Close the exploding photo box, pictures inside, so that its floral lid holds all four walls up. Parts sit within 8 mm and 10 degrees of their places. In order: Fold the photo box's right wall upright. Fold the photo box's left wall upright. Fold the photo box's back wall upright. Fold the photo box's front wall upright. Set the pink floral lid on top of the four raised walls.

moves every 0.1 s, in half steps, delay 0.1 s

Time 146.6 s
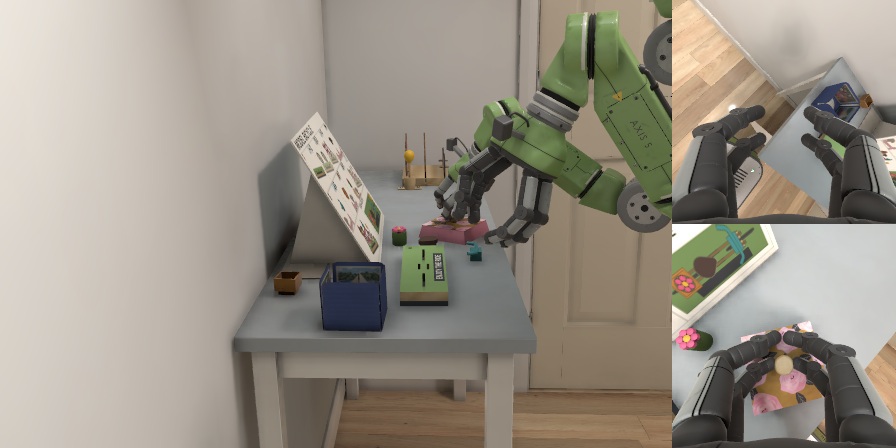C516 R557595622464582545578500563000t519492643i518505642m482516646r482483646e638580560 L543559468450587505447465577042t518529647i518471646m482471646r482530647e623564459

R501484499t500496502i500505503m500490497r500510497
R501464496t500493503i500510504m500496499r500505499
R502438480499498501500
R499420459500494500500t499500500i500501500m500489496r500511496
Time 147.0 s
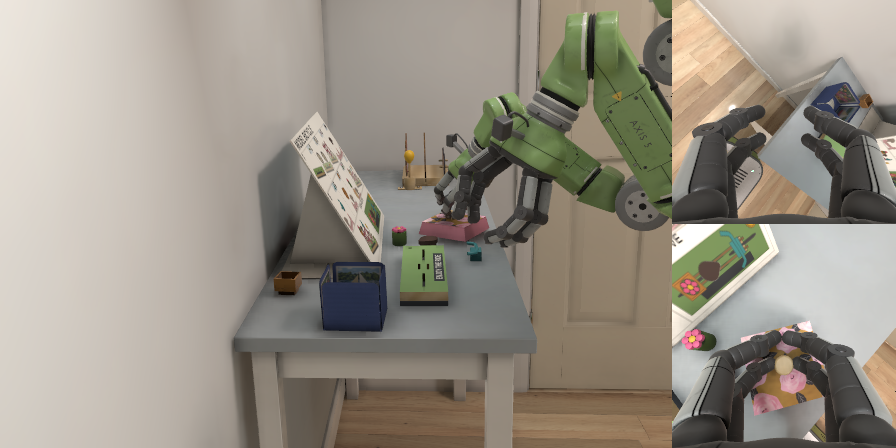C516 R557592621464582545578500563003t519489644i518508643m482517647r482482647e637579561 L543559468450587505447465577042t518529647i518471646m482471646r482530647e623564459

R496420438500492500500t500507497i500490496m500482493r500518493
R495430424500490500500t500509496i500487494m500479491r500520491
R490444411500488500500r500520492
R486458405500486500500t500503499i500496498m500481492r500519492
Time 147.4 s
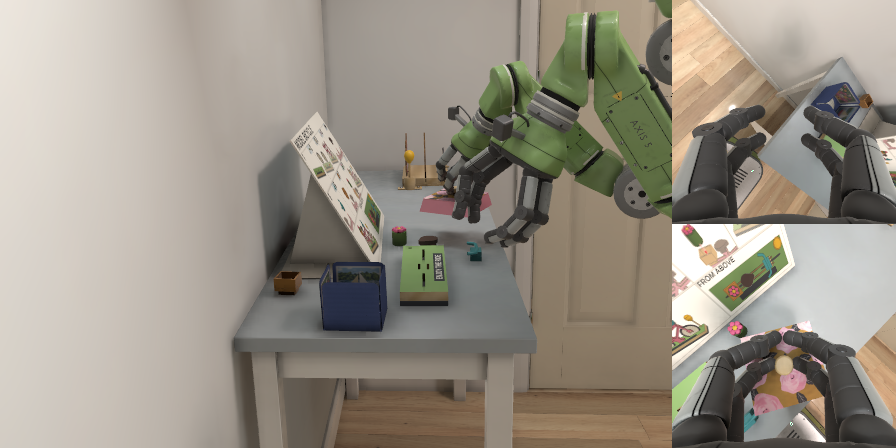C516 R556576609461582543574500567000t518492643i518505642m482516647r482483646e636573560 L543559468450587505447465577042t518529647i518471646m482471646r482530647e623564459

R483470402500486500500t500496501i500505502m500490496r500510496
R480478399499486499500t500493503i500510504m500495498r500504499
R477482399497486500500
R474486400499486501500t500500501i500501500m500489496r500511496
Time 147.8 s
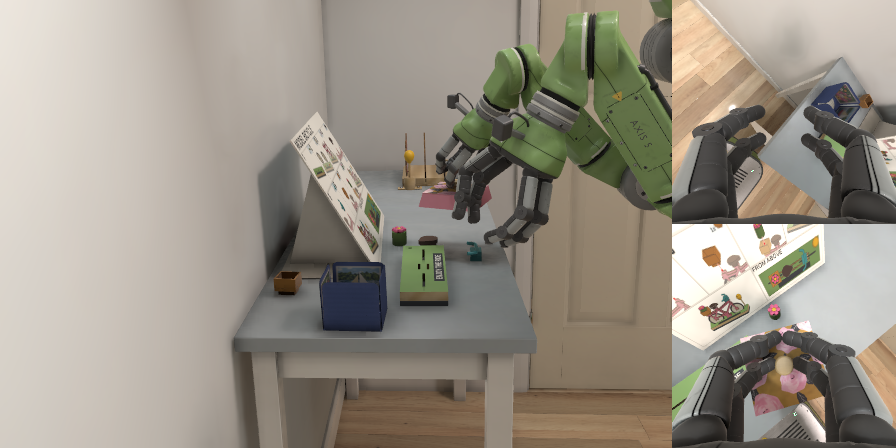C516 R551568588458582539567500574003t518489644i518508643m482517647r482483646e635568557 L543559468450587505447465577042t518529647i518471646m482471646r482530647e623564459

R466490403500486500500t500508497i500490496m500482493r500518493e469496483
R460494406500484500500t500510495i500486494m500479491r500521491e458498481
R455496406497484500500t500507497i500490496r500520492
R453498408497486500500t500502499i500496498m500482492r500518493
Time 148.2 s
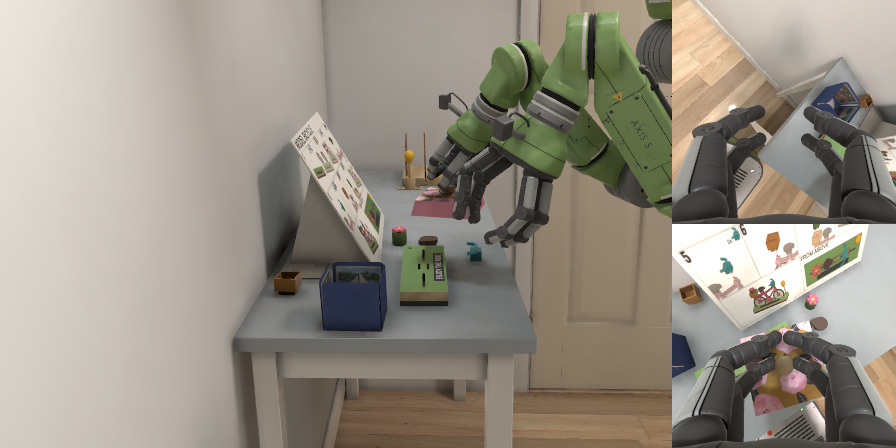C516 R543566566454582534559499581000t518492643i518505642m482516646r482483646e629566553 L543559468450587505447465577042t518529647i518471646m482471646r482530647e623564459

R446498413499486501500t500496502i500505502m500491497r500509497
R438498419499486501500t500493503i500510504m500495499r500504499
R431500423499488501500
R426502429499488501500t500499499i500501500m500489496r500510496
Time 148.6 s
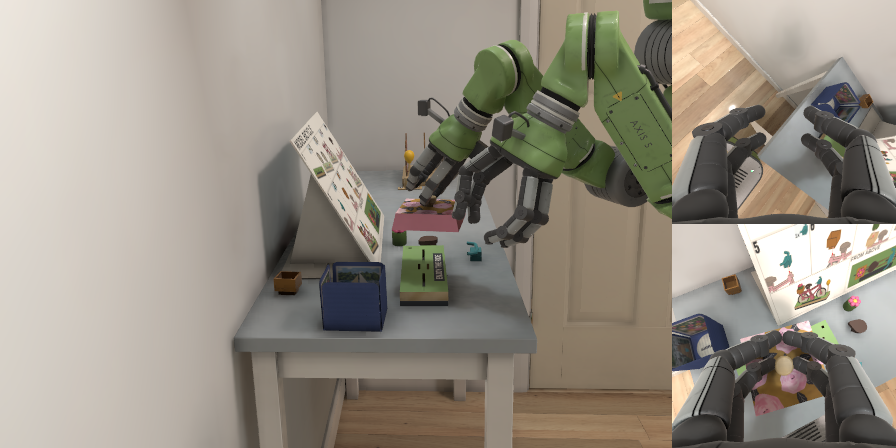C516 R531566547451582529550500586003t518489644i518508643m482517647r482483646e618564547 L543559468450587505447465577042t518529647i518471646m482471646r482530647e623564459

R420504440499488501500t500506497i500491496m500483493r500516494
R413508450499488501500t500509496i500487494m500480491r500520492
R407512463497490503500m500480491
R408514475497490503500
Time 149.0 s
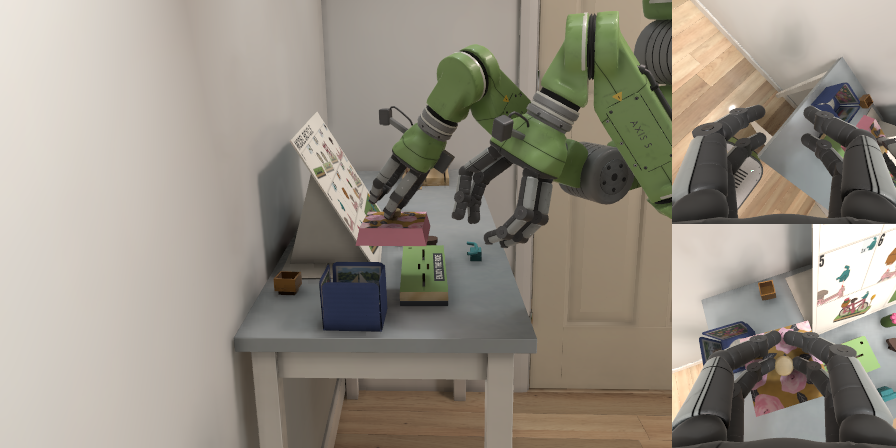C516 R513568533449583525543499590000t518491643i518506642m482516646r482483646e604560540 L543559467450587505447465577042t518529647i518471646m482471646r482530647e623564459

R431510484t500497501i500504502m500489496r500511496
R461504492500496503500t500493503i500510504m500495499r500504499
R484502500
R496500502t500499500i500501500m500489496r500511496
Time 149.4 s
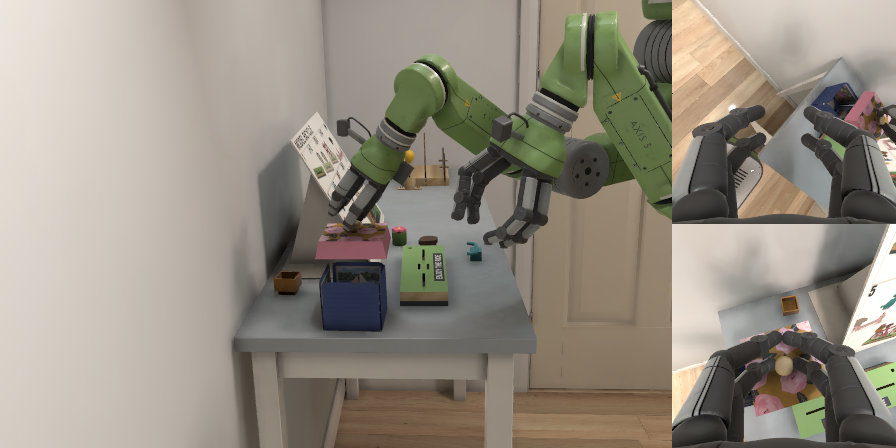C516 R498570528448583523539499592002t518489644i518508643m482517647r482483646e594556537 L543559467450587505447465577042t518529647i518471646m482471646r482530647e623564459

R500498503t500508497i500489496m500481492r500519493
R500498503499498501500t500509496i500486494m500479491r500520492
Ri500490496m500480491r500520492
Rt500503499i500496498m500481492r500519492
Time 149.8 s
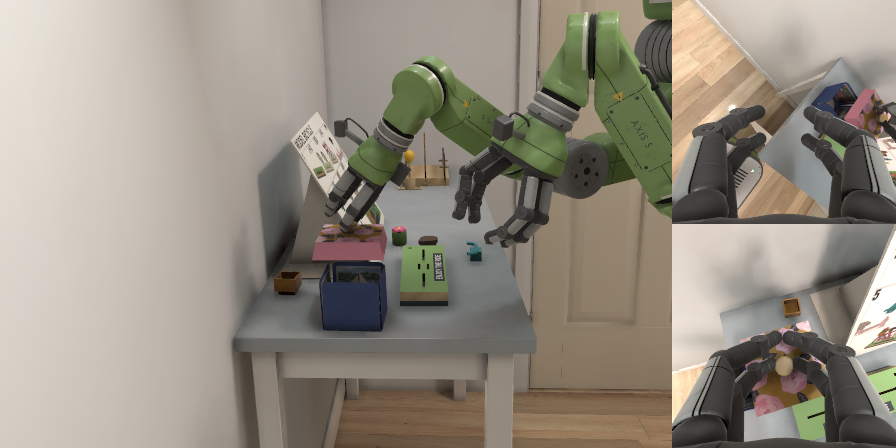C516 R497570528447582522538500592000t518492643i518505642m482516647r482484646e593556537 L543559467450587505447465577042t518529647i518471646m482471646r482530647e623564459

Rt500496502i500505502m500490497r500510497
Rt500493503i500510504m500495499r500504499
R503498503m500495498
Rt500499500i500501500m500490496r500510496
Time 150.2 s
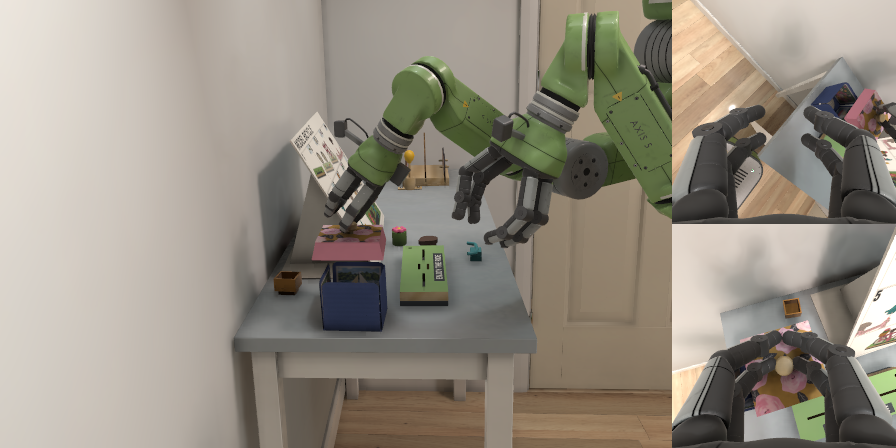C516 R497570528447582522538500593003t518489644i518508643m482517647r482483647e593556537 L543559467450587505447465577042t518529647i518471646m482471646r482530647e623564459

R503498503t500506497i500492496m500484493r500516494
Rt500509496i500487494m500481492r500519492
Rm500480492r500520492
Rm500480492
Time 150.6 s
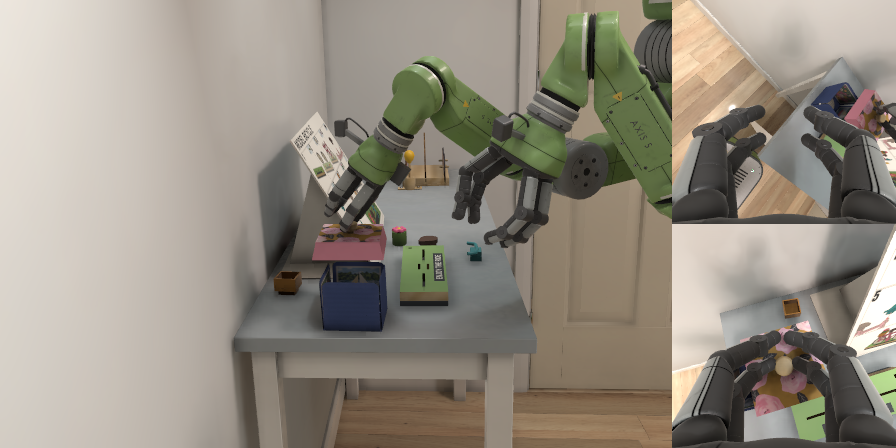C516 R497570528447582522538500593000t518491643i518506642m482516646r482483646e594557537 L543559467450587505447465577042t518529647i518471646m482471646r482530647e623564459

R503500487500502500500t500497501i500504502m500489496r500510496
R503502463500504500500t500493503i500510504m500496499r500504499
R504504445500506500500
R503504439500506500500t500499500i500501500m500489496r500511496
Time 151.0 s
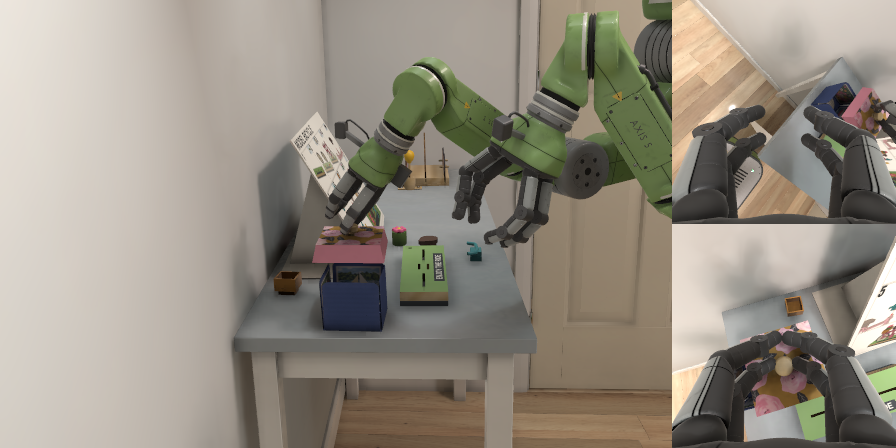C516 R497571525448582522539500592002t518489644i518507643m482516646r482483646e593556535 L543559468450587505447465577042t518529647i518471646m482471646r482530647e623564459

R504504447500504500500t500508497i500490496m500482493r500518493
R502502464t500510496i500487494m500480491r500520491
R503500481499502501500t500507497i500490496m500480491r500520492 L503498503
Rt500503499i500495498m500481492r500519492
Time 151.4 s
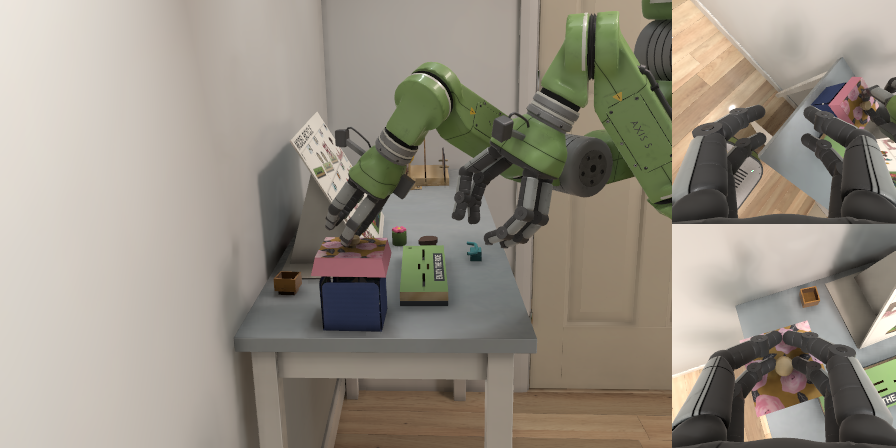C516 R497572513448582525542499591000t518492643i518505642m482516646r482483646e592554529 L543559467450587505447465577042t518529647i518471646m482471646r482530647e623564459

R503502500t500496501i500504502m500490496r500510497
R501506501t500493503i500510504m500496499r500504499
R501512501
R501520501t500499500i500501500m500490496r500510496
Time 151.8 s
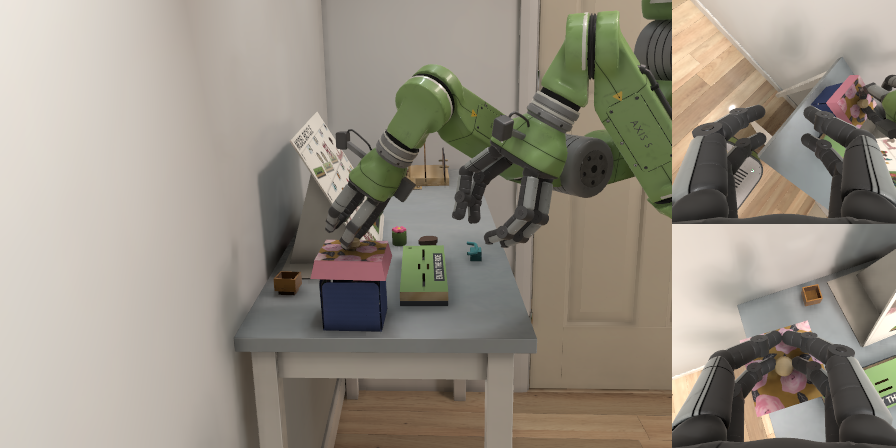C516 R497573512448582525543500590002t518489644i518508643m482516646r482483646e592554528 L543559467450587505447465577042t518529647i518471646m482471646r482530647e623564459

R504524501t500507497i500490496m500483493r500517493
R504526501t500509496i500486494m500480491r500520492
R503524500i500490495
R503520500i500495498
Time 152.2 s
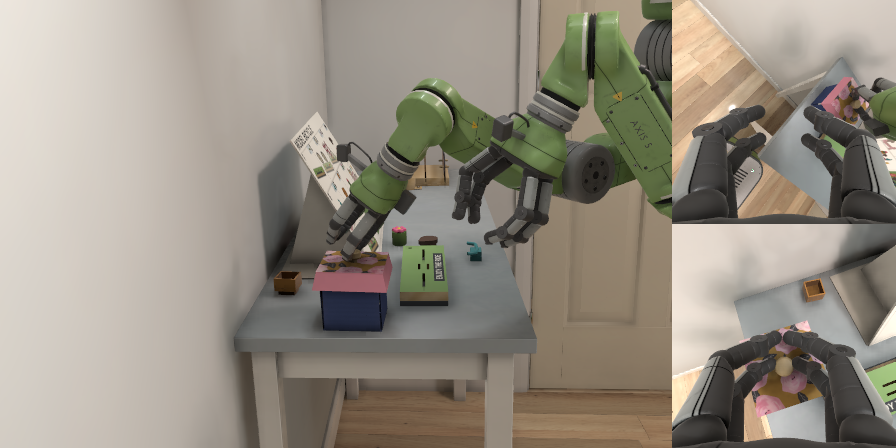C516 R497578512448582525543500590000t518492643i518505642m482516646r482484646e593557529 L543559467450587505447465577042t518529647i518471646m482471646r482530647e623564459

R503514500t500497502i500504502m500490497r500510497
R504508501t500493503i500510504m500495499r500504499
R504504501
Rt500499499i500501500m500489496r500510496
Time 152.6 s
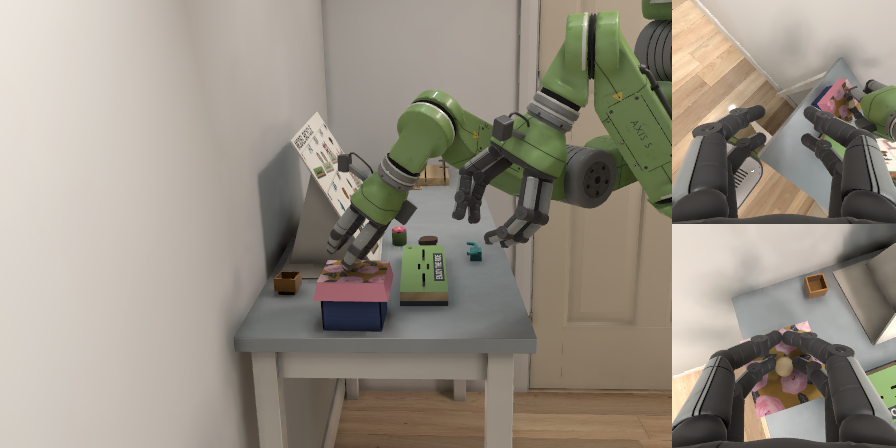C516 R497581512448582525543500590002t518489644i518507643m482516646r482483646e594559529 L543559467450587505447465577042t518529647i518471646m482471646r482530647e623564459

R501504501t500506497i500491496m500483493r500516494
Rt500509496i500487494m500480492r500519492
Rr500519492
Rt500502499i500497498m500484493r500516493
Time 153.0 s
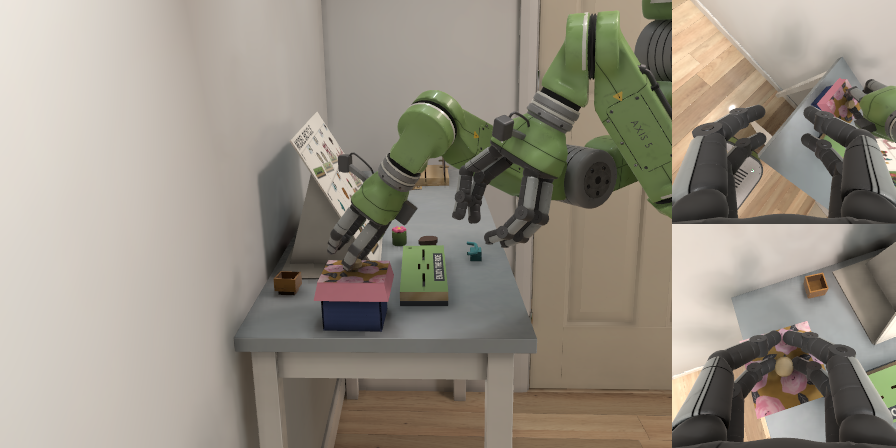C516 R497581512448582524543500590000t518491643i518505642m482516646r482483646e594559529 L543559467450587505447465577042t518529647i518471646m482471646r482530647e623564459

R501500501t500491502i500510503m500497498r500503498
Rt500479504i500524505m500512500r500489501
R501498501t500477504i500527505m500517501r500484501
Rt500483502i500521503m500518501r500482501
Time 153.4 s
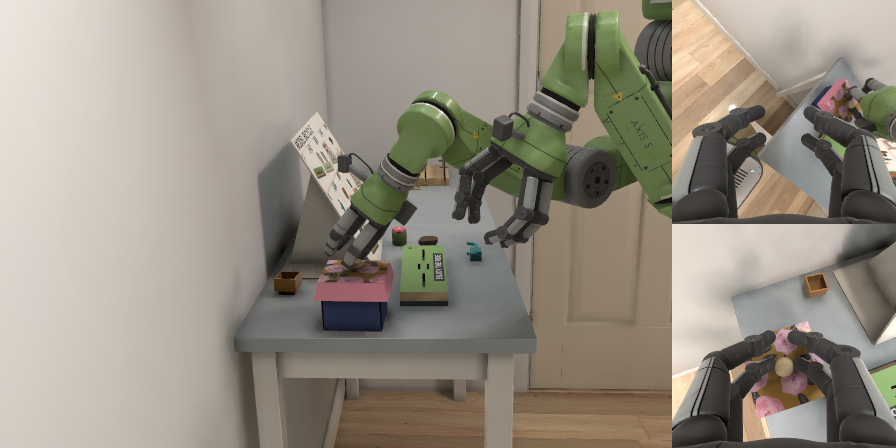C516 R497582512448582524543500590023t518479646i518517645m482520646r482480646e594558529 L543559467450587505447465577042t518529647i518471646m482471646r482530647e623564459

R504494501m500510500r500490500
R504488501m500504500r500496500
R501478501
R507460498
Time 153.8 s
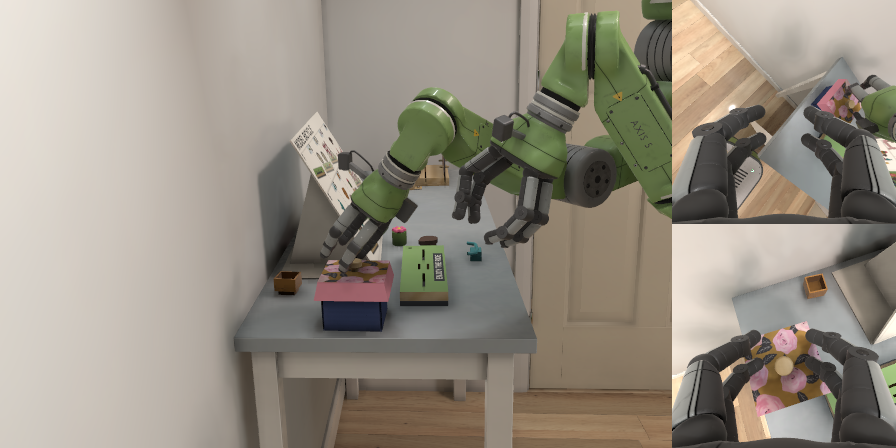C516 R498580512448582525543500590050t518467647i518532647m482534646r482467646e594558529 L543559467450587505447465577042t518529647i518471646m482471646r482530647e623564459

R519436493m500499500
R535422488
R546422482
R546434482
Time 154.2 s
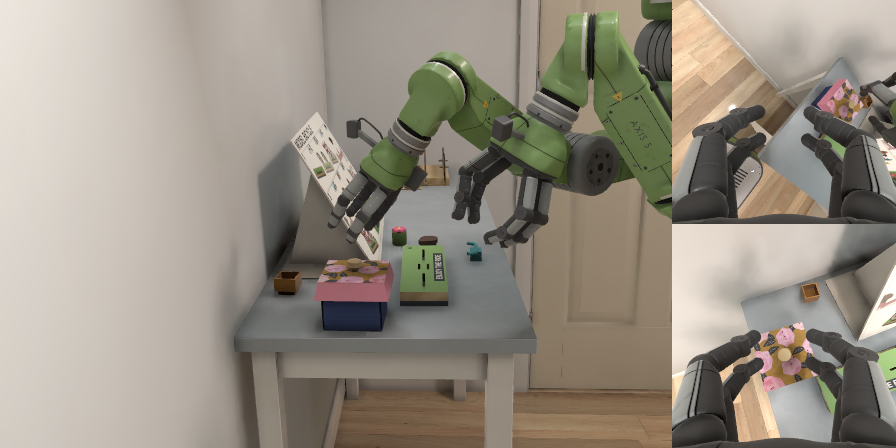C516 R502566510448582524543500590050t518467647i518533647m482533647r482467647e594553528 L543559467450587505447465577042t518529647i518471646m482471646r482530647e623564459

R533452487
R521472492
R510486498
hold
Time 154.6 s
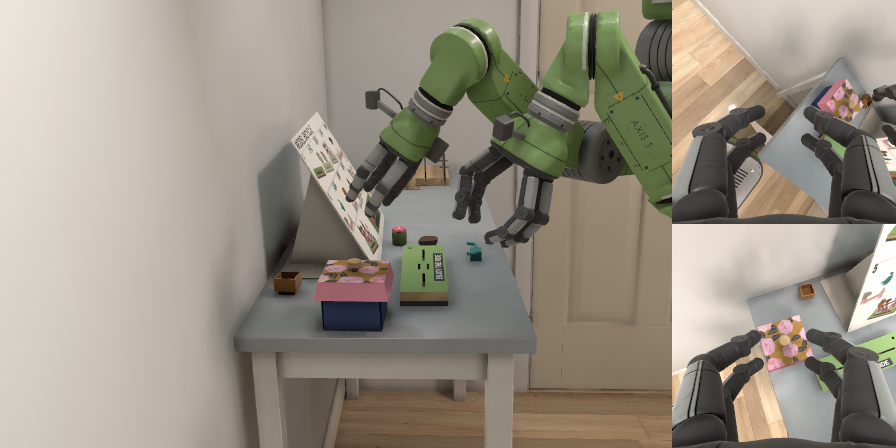C516 R509557507448582524543500590050t519467647i518533647m482533647r482467647e596548525 L543559467450587505447465577042t518529647i518471646m482471646r482530647e623564459

hold
hold
hold
hold
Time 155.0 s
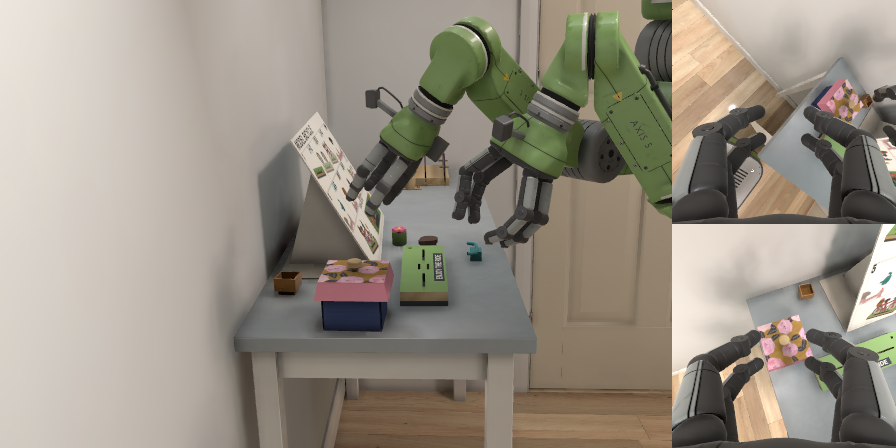C516 R509557507448582525543500590050t518467647i518533647m482533647r482467647e596547525 L543559467450587505447465577042t518529647i518471646m482471646r482530647e623564459

hold
hold
hold
hold
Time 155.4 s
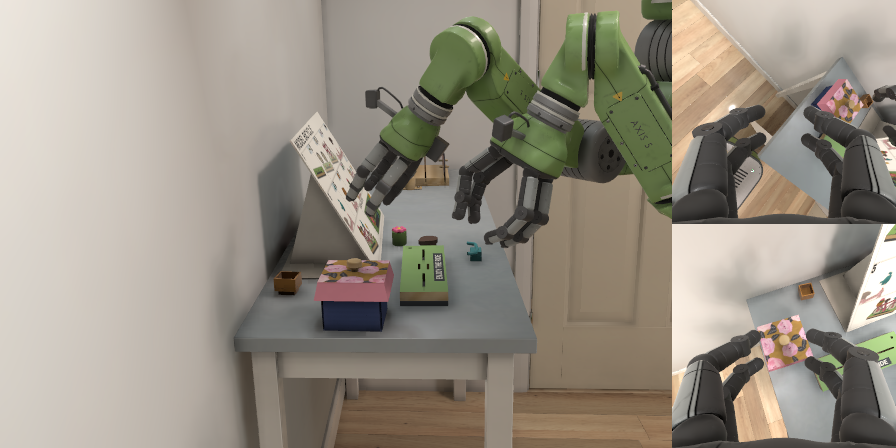C516 R509557507448582525543500590050t518467647i518533647m482533647r482467647e596547525 L543559467450587505447465577042t518529647i518471646m482471646r482530647e623564459

done
